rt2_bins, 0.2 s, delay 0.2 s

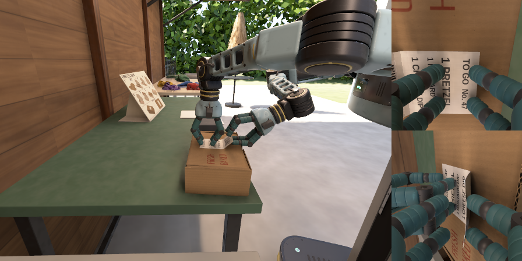R 491 81 897, 85 18 -50, -49 -10 -87, 15, tips 19 -15 131, 19 17 132, -19 17 130, -19 -15 131. L 571 96 878, 2 0 -100, 98 21 2, 21, tips 18 19 131, 19 -19 131, -19 -19 131, -19 18 131. Base. Camera 456 656 1122, 25 -90 -35, -96 -27 1

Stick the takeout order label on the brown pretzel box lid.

0 126 128 128 128 128 128 253 128 128 128 128 128 128 128 128 128 128 128 128 128 128 128 128 128 128 185 129 128 129 128 128 128 128 128 128 128 128 128 128 128 128
